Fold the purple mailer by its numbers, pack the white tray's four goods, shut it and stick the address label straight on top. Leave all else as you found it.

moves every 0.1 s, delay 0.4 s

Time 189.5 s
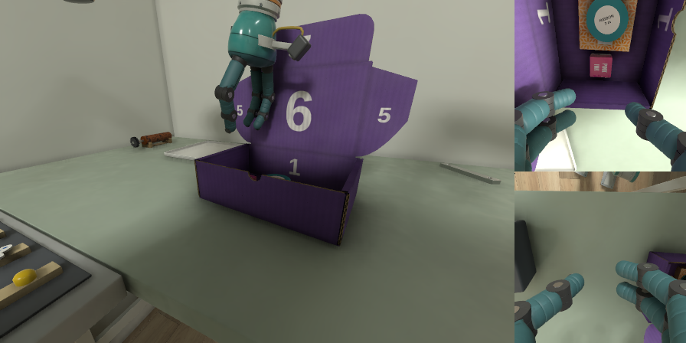C520 R554496274485598510409482537029t500476645i512522646m488523647e609440209 L493509337482598511446500416047t500533646i512469647m488469647e430453342 E546520

R510500500500503500500 B492498515
R511500499500503500500 B492497516
R512500499500504500500 B491496518
R514500499500504500500 B490496520
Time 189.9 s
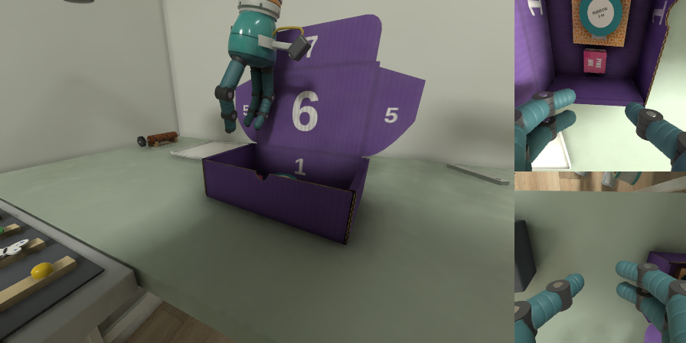C520 R556496274485598510409482539029t500476645i512522646m488523647e609440208 L493509337482598511446500416047t500533646i512469647m488469647e430453343 E546520

R515500498500504500500 B489496521
R515500498500504500500 B489496522
R515500497500505499500 B488496522
R515500497500505499500 B488496523
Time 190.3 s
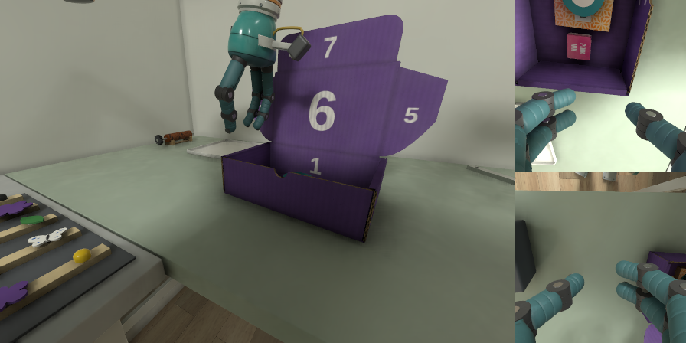C520 R561496274486598511411482542029t500476645i512522646m488523647e611441205 L493509337482598511446500416047t500533646i512469647m488469647e429453341 E546520

R515500497500504500500 B488496523
R515500497500504500500 B489496522
R515500497500504500500 B489496522
R515500497500504500500 B489496521
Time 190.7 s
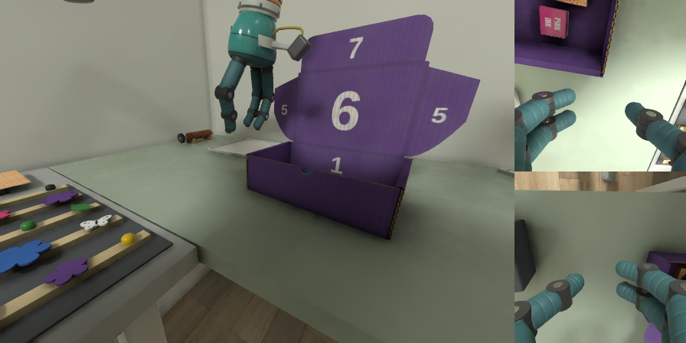C520 R568496273487598512415482549029t500476645i512522646m488523647e612441200 L493509337482598511446500416047t500533646i512469647m488469647e430453342 E546520

R513500497500504500500 B490497520
R512500497500504500500 B491497518
R511500498500503500500e500496492 B491497517
R510500497500503500500e500497493 B492497515
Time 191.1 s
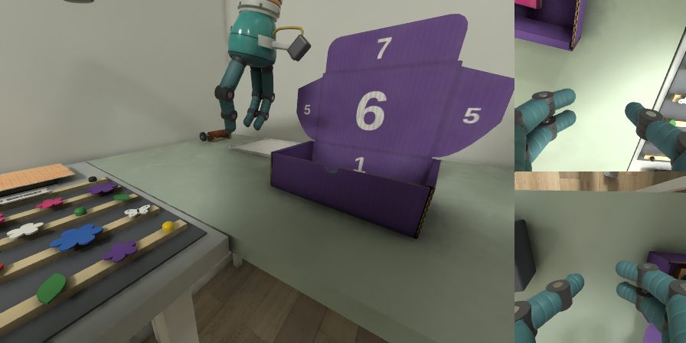C520 R575496271488598513418482555029t500476645i512522646m488523647e613442196 L493509337482598511446500416047t500533646i512469647m488469647e430453342 E546520

R508499497500503500500 B494498513
R507500498500502500500 B495498510
R506500500 B496498508
R504500499500501500500 B497499505
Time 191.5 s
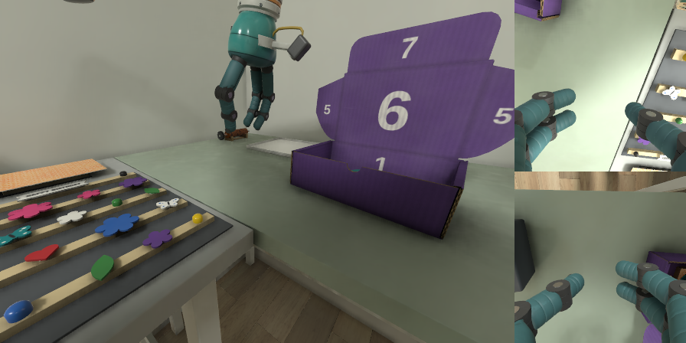C520 R580496270488598514421482559029t500476645i512522646m488523647e614442192 L493509337482598511446500416047t500533646i512469647m488469647e430453342 E546520

B498500503
hold
hold
hold
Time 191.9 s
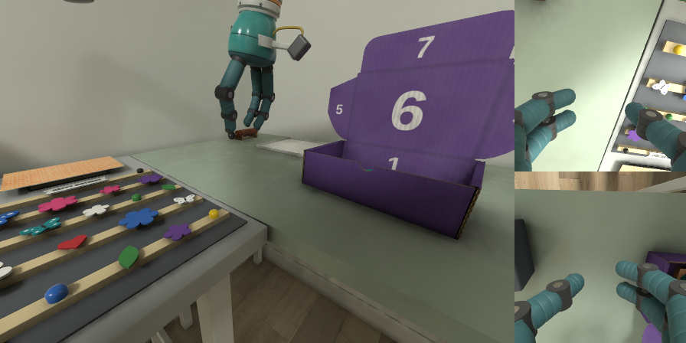C520 R583496269489598514423482561029t500476645i512522646m488523647e614442190 L493509337482598511446500416047t500533646i512469647m488469647e430453342 E546520

hold
hold
hold
E491500
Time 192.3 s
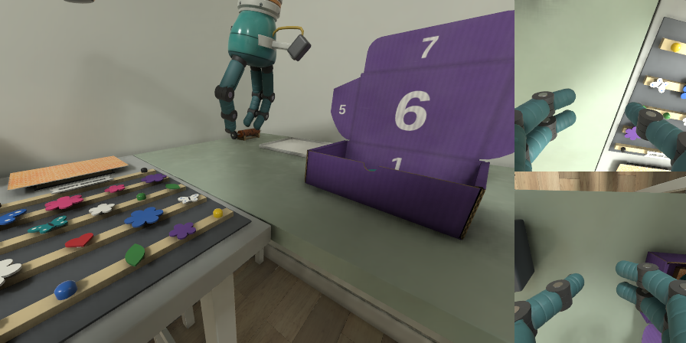C520 R584496269489598514424482562029t500476645i512522646m488523647e614442190 L493509337482598511446500416047t500533646i512469647m488469647e430453342 E546520

E467501
E435501
E411501
E404501
E421501
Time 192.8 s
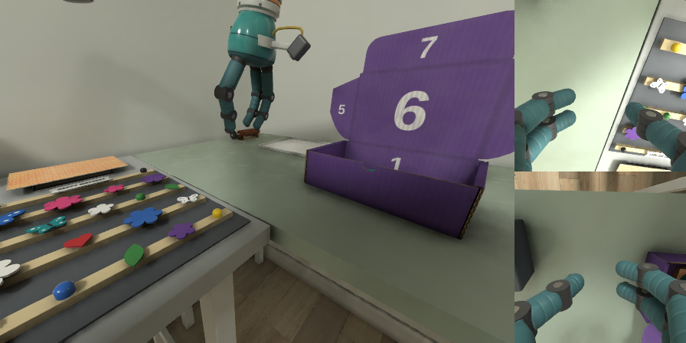C520 R583496270488598514423482561029t500476645i512522646m488523647e614442191 L492509337482598511447500415047t500533646i512469647m488469647e429453342 E545520

E451501
hold
hold
hold
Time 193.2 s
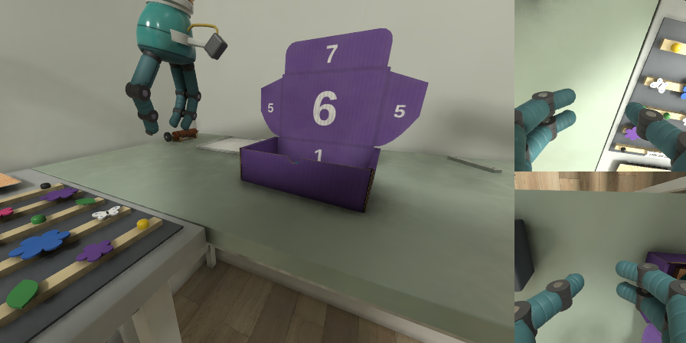C520 R565496294485598510407482534029t500476645i512522646m488523647e620442230 L457509329480598505477500403047t500533646i512469647m488469647e396453314 E527520

hold
hold
hold
R500500501500499500500 L500499501500503500500t500495500i500505500m500505500
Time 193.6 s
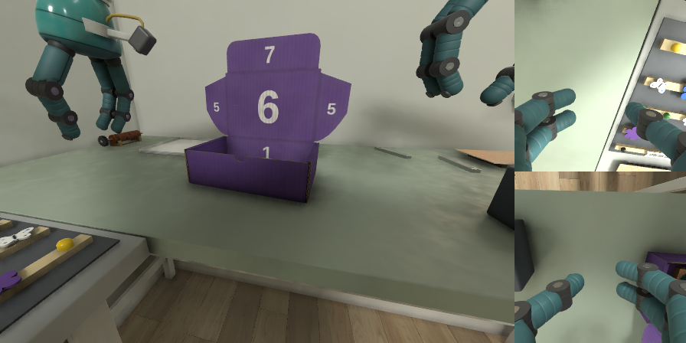C520 R553496305483598507403482518029t500476645i512522646m488523647e618442250 L441509321479598501493500400047t500533646i512469647m488469647e383453295 E517521

R500499502501498500500 L499497502500507500500
R499498503501497500500 L499495504499512499500t500495500i500505500m500506500
R499497504501495500500 L498494505499515499500t500495500i500505500m500505500
R499497505502494500500 L498494505499517499500t500492498i500505499m500506499
R498497506502494500500 L498493506498518499500t500498500i500502500m500502500
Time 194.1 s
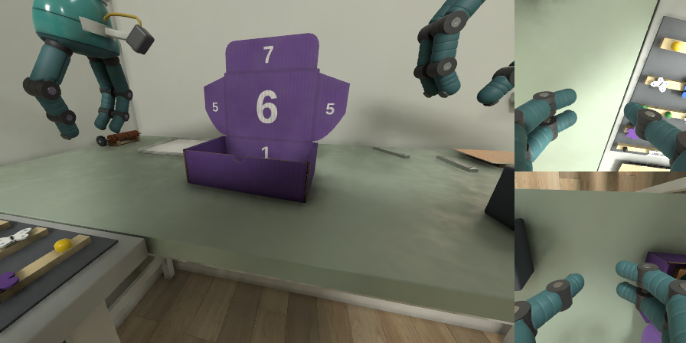C520 R553496305483598507403482516029t500476645i512522646m488523647e617442250 L440508321479598502490500400042t500530646i512471647m488471647e382453295 E517521

R498496507502493500500 L498493506498518499500
R498496508502491501500 L498493506499518498500
R498496508502491501500 L498493506499518498500
R498495508502492500500 L498493506499518499500
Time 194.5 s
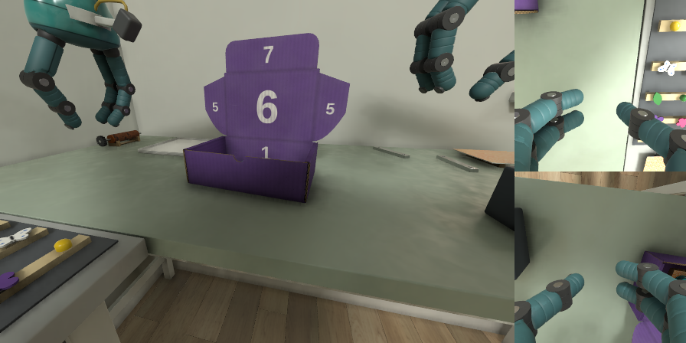C520 R552495307483598508402482509029t500476645i512522646m488523647e617442251 L440506323482598505467498406028t500523645i512477646m488478646e381452293 E517521

R499495508503492500500 L498493506499518499500
R499496508503491500500 L498493505499518499500
R498496507502491500500 L498493505499518499500
R498496508502491500500 L498493506498518499500
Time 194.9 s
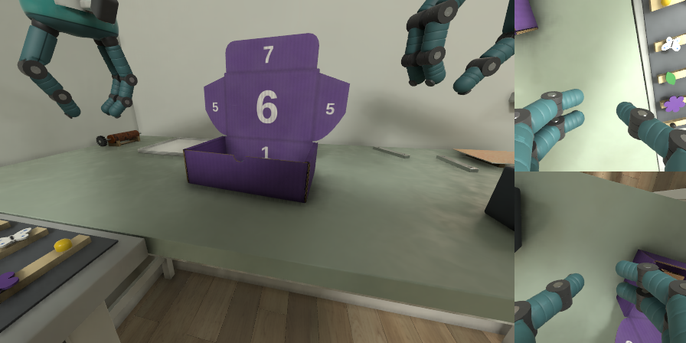C520 R551493310481598509402481496029t500476645i512522646m488523647e616443253 L439502326486599507443498418030t500524646i512476646m488477647e380450291 E517521

R498496508503492500500 L498493506498519499500
R498495508503492501500 L498493506499519499500
R498495508503491501500 L498493506499518499500
R498496508502491500500 L498493506499518499500
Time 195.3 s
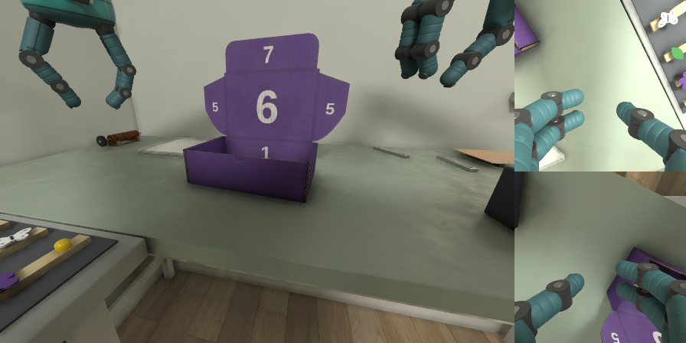C520 R551491314480597510403482482029t500476645i512522646m488523647e614443255 L438499329490599509422498437030t500524646i512476646m488477647e379449289 E517521

R498496508502492500500e496497503 L498493506499518499500
R498495508503492500500 L498493506499518499500
R498495507503491500500 L498493506499518499500
R498495508503491500500 L498492506499518499500
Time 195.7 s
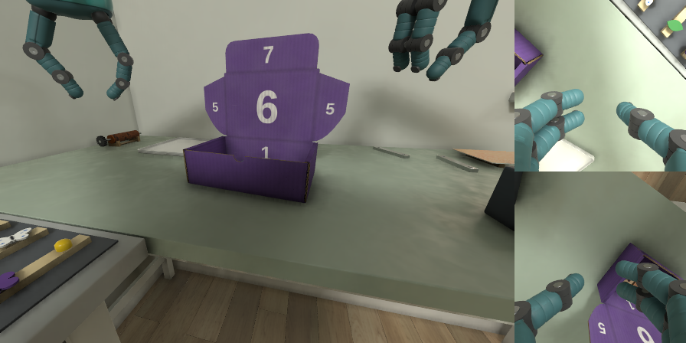C520 R550489318478597511407482468029t500476645i512522646m488523647e613444257 L438496331494599509408498462030t500524646i512476646m488477647e378448288 E517521

R499496508502491500500 L498493506499518499500e500497499
R499496508502492500500 L499494507499518499500e500498500
R498495508503492501500 L501494508499519498500e502498502
R498496508503491501500 L502494509500519498500e503501504
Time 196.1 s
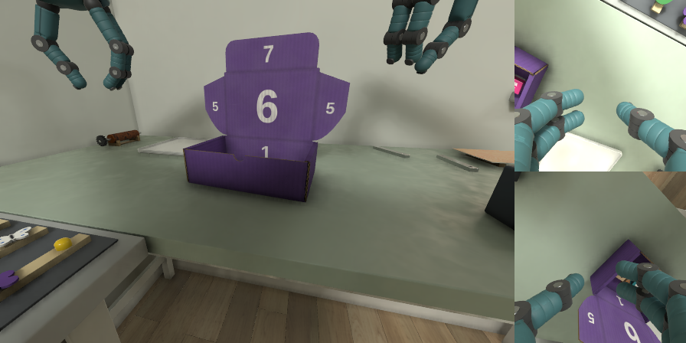C520 R549486321476596512412484455029t500476645i512522646m488523647e611443259 L437493334498600509401499489030t500524646i512476646m488477647e378448287 E517521

R498495508502491500500 L503494511501518498500e503502505
R498496507502492500500 L504495511502516499500
R499497505 L504497507502510499500
hold
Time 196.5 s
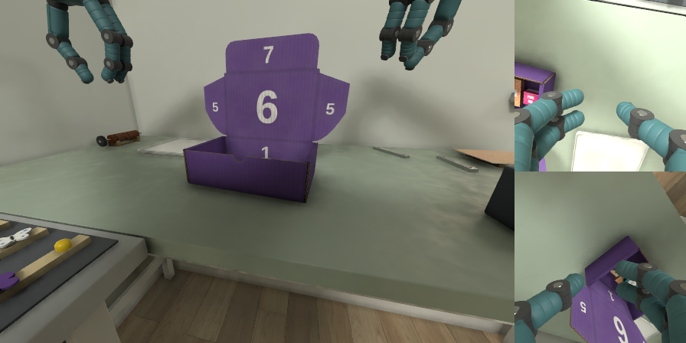C520 R548484325474596512419485444029t500476645i512522646m488523647e610443260 L437490337503600507401502517030t500524646i512476646m488477647e378447287 E517521

L500500500
L499500500500500500500
hold
L500500500
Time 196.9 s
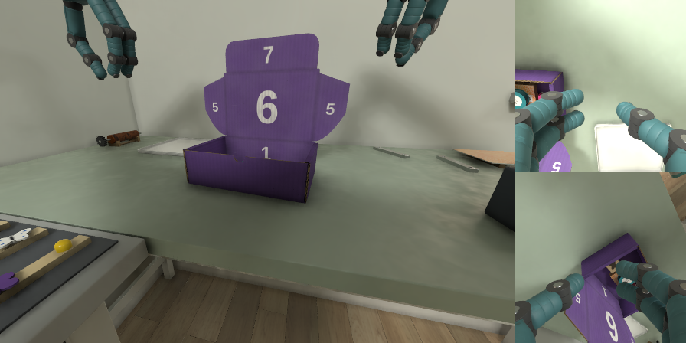C520 R548483327473596512424486436029t500476645i512522646m488523647e608444262 L438489341506599508407503536030t500524646i512476646m488477647e379448289 E517521

R500500500500499500500 L501500501500501500500
R499498503501496500500 L504498506501508499500
R498497507502493500500 L506496511502515498500
R498496508503491500500 L507495513503517498500
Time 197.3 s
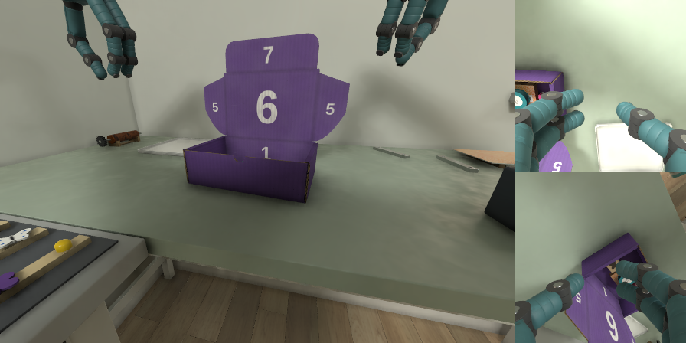C520 R548483327473596512424486436029t500476645i512522646m488523647e608444262 L438488341506599508407503536030t500524646i512476646m488477647e379448289 E517521

R498495508503491500500 L508495514503518498500
R498495508502491500500 L508495514503518498500
R498496508502491501500 L508496514503518497500
R498496508503492501500 L507496514503518497500
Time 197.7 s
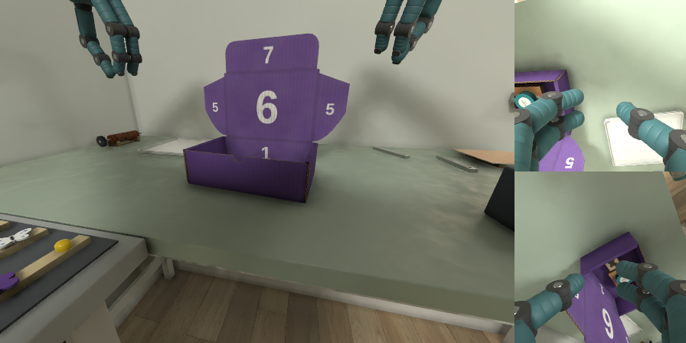C520 R547482329472595512429488430029t500476645i512522646m488523647e607444263 L440487344510599509413504550030t500524646i512476646m488477647e380449291 E517521

R498495508503492500500 L507496513503518498500
R498495508503491500500 L508495513503518498500
R498496508502491500500 L508495514503518498500
R499496509502492500500 L508496515503518498500
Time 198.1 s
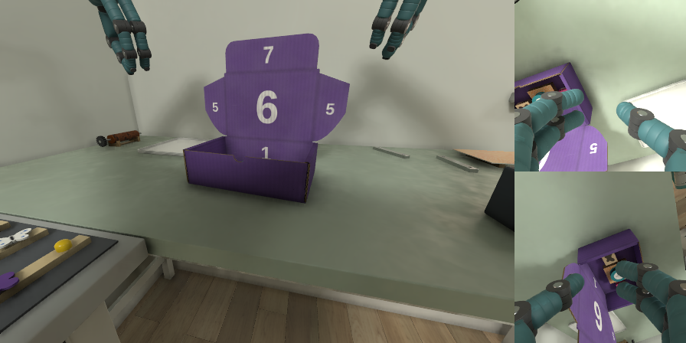C520 R546480332470595511440490421029t500476645i512522646m488523647e604445266 L444485350516598510430504572030t500524646i512476646m488477647e383451295 E517521

R498496510503492500500 L508496514503517497500
R497500516502493500500 L507496514503517497500
R496504521502494500500 L507495514503518498500
R496507524501496500500 L508495514503518498500
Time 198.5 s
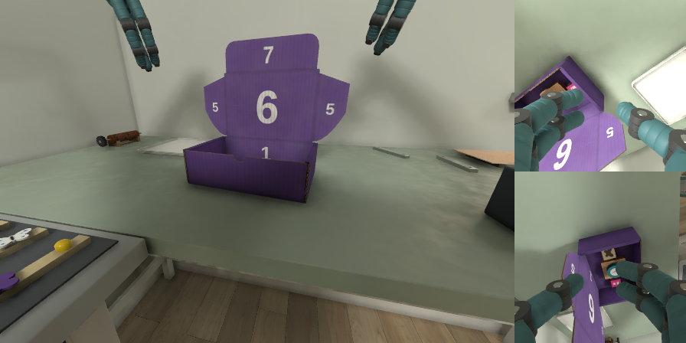C520 R546478336468594510451493413029t500476645i512522646m488523647e601445268 L447483357522597508453503588030t500524646i512476646m488477647e387453300 E517521

R496509523 L508496514503518498500e513499509
R495512519 L508496514503518498500
R495514514 L508495514503518497500
R495515509 L508496514503518497500
